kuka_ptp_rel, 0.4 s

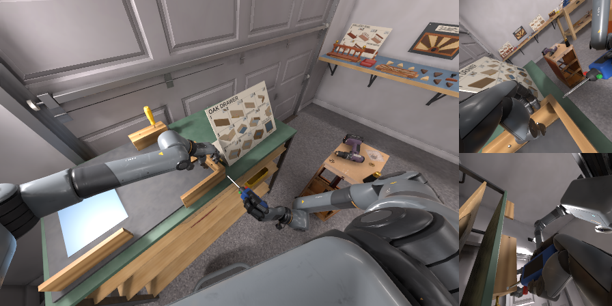R joints 19 67 -84 84 -141 -85 122, 349 -194 37, 90 43 8, -40 75 53, 36, tips 9 19 122, 25 68 125, 6 75 125, -14 65 121. L joints 67 40 -82 100 69 -34 9, 539 -85 99, 2 -10 -100, -35 93 -10, 29, tips 17 -24 123, 26 -70 125, 6 -69 124, -15 -70 121. Torso joints 723. Base. Camera 119 -25 636, 63 -22 -75, -33 -94 0

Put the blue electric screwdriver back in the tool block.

R: PTP_REL {A1 -1.18, A2 1.19, A3 -0.56, A4 0.81, A5 -0.44, A6 -1.32, A7 -0.96}
R: GRIP(20.5)
R: SET_ring({ring_x 0.0, ring_y -1.8, ring_z -0.1})
L: PTP_REL {A1 1.09, A2 0.48, A3 0.97, A4 0.89, A5 0.98, A6 -1.28, A7 0.28}
L: GRIP(33.3)
